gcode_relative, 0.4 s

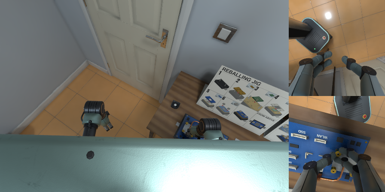R 258 -284 46, -1 -1 -100, 24 97 -1, 0, tips 0 -10 145, 12 13 146, -12 -1 143. L 306 230 82, -3 3 -100, 77 64 -1, 24, tips 0 21 145, 12 -20 147, -12 -20 146. Base. Camera 112 0 872, 44 1 -90, 3 -100 0

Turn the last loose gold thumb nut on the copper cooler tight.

T1 G91 G1 X-2.3 Y-1.2 Z0.0 A0.0 B-0.1 C-49.2 S0.0
T2 G91 G1 X0.0 Y0.0 Z0.0 A0.0 B0.0 C0.0 S24.0
